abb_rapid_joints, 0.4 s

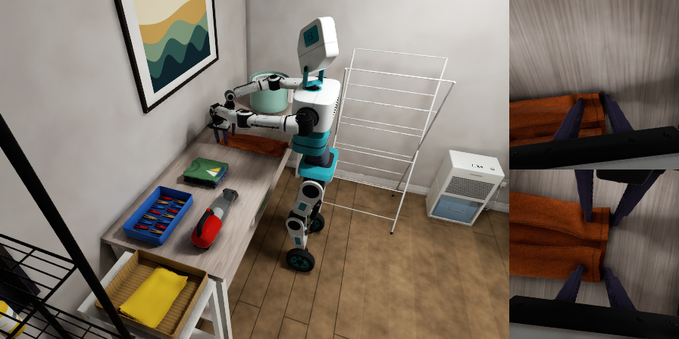R joints 85 10 -102 46 103 -72 -57, 607 -85 17, 0 16 -99, 100 0 0, 45. L joints 84 2 -102 38 104 -73 -55, 607 32 18, 0 -16 -99, 100 1 0, 45. Torso joints 404. Base. Camera -171 1518 1111, 27 -73 -62, -94 -35 0
T_ROB_R: MoveAbsJ [84.7,10.4,-101.6,45.6,102.9,-72.4,-56.9], vmax, fine, tool0;
T_ROB_R: g_MoveTo 45.2;
T_ROB_L: MoveAbsJ [84.3,1.5,-102.0,37.8,103.6,-72.8,-55.3], vmax, fine, tool0;
T_ROB_L: g_MoveTo 45.1;
Set_torso [404.1];
Set_base [0.0,0.0,0.0];

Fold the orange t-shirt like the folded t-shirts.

T_ROB_R: MoveAbsJ [84.2,10.1,-101.6,44.9,102.8,-72.2,-57.3], vmax, fine, tool0;
T_ROB_R: g_MoveTo 39.3;
T_ROB_L: MoveAbsJ [83.7,0.5,-101.6,35.3,104.0,-73.3,-56.8], vmax, fine, tool0;
T_ROB_L: g_MoveTo 39.0;
Set_base [-0.1,-0.1,0.0];
